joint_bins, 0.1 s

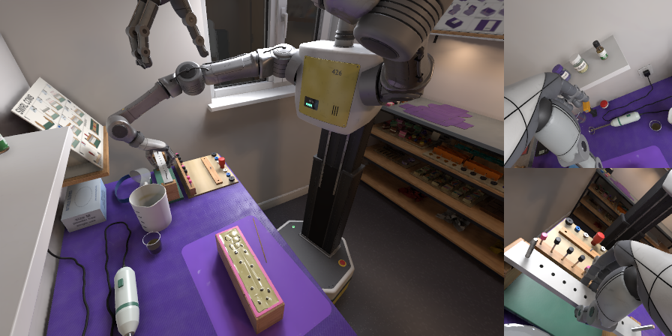R joints 74 49 -107 33 -53 103 5, 626 -427 113, 0 2 -100, -97 23 1, 28, tips 15 28 134, 25 73 135, 7 73 135, -11 72 131. L joints 111 38 -62 88 79 -98 72, 676 -6 606, 0 0 -100, -100 0 0, 104, tips 9 10 133, 25 -112 135, 6 -113 135, -11 -113 131. Torso joints 880. Base. Camera 893 461 687, -54 -61 -58, -74 67 -1

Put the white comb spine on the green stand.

127 127 128 127 128 128 128 33 128 127 128 128 129 128 128 128 128 128 128 128 128 128 128 128 128 128 128 255 128 128 128 128 128 128 128 128 128 128 128 128 128 128 128 128
